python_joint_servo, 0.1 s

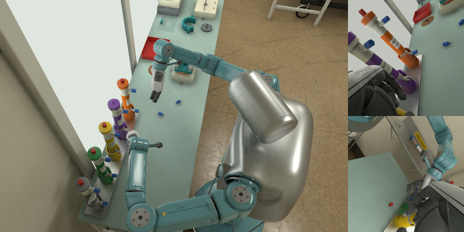R joints 75 29 -39 90 91 -96 -58, 529 -126 262, 22 6 -97, -26 96 0, 15, tips 17 26 106, 18 68 108, 6 44 74. L joints 96 39 -96 106 67 -50 31, 530 85 145, -1 0 -100, -73 68 0, 13, tips 17 -26 106, 17 -66 107, 6 -43 74. Torso joints 258. Base. Camera 194 563 1254, 18 -52 -83, -93 -36 3
right.servo_j([1.309, 0.511, -0.676, 1.567, 1.583, -1.667, -1.007])
right.gripper.move(0.015)
right.move_thumb(0.017, 0.026, 0.106)
right.move_index(0.018, 0.068, 0.108)
right.move_middle(0.006, 0.044, 0.074)
left.servo_j([1.672, 0.686, -1.670, 1.846, 1.164, -0.874, 0.549])
left.gripper.move(0.013)
left.move_thumb(0.017, -0.026, 0.106)
left.move_index(0.017, -0.066, 0.107)
left.move_middle(0.006, -0.043, 0.074)
torso.move(0.258)
base.move(0.000, 0.000, 0.000)

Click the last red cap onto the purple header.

right.servo_j([1.310, 0.511, -0.676, 1.568, 1.583, -1.667, -1.006])
right.move_thumb(0.017, 0.026, 0.107)
left.servo_j([1.563, 0.690, -1.724, 1.716, 1.205, -0.708, 0.314])
left.gripper.move(0.015)
left.move_index(0.017, -0.068, 0.108)
left.move_middle(0.006, -0.043, 0.075)
